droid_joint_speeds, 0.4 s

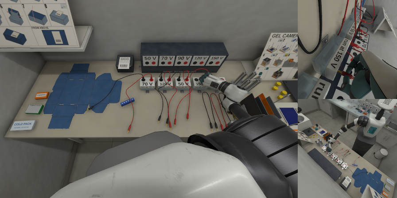R joints -12 46 59 -19 41 -21, 427 -556 81, 87 -37 -32, 40 92 0, 0, tips 19 35 106, 19 54 108, 7 45 62, -10 44 55, -22 42 51. Torso joints 429. Base. Head -20 60. Camera 53 -29 714, 46 -17 -87, -34 -94 0

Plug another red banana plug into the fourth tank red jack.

[0.19, -0.12, -0.34, -0.05, 0.29, 0.01, 1.00, 0.004, 0.019, -0.020, 0.005, -0.015, -0.021, 0.000, 0.000, 0.000, 0.000, 0.000, 0.000, 0.000, 0.000, 0.000, 0.000, 0.000, 0.000, 0.000, 0.00, 0.00]
